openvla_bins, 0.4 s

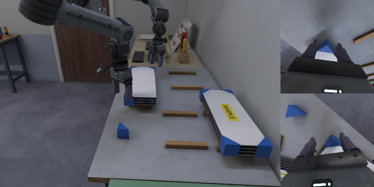R -79 3 923, 3 87 49, -67 -35 66, 79. L 100 -190 1305, -5 91 42, 67 34 -66, 62. Base. Camera 554, 0 -89 -46

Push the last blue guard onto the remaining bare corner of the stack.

134 175 71 109 125 152 215 129 119 124 128 128 128 168 128 128 128
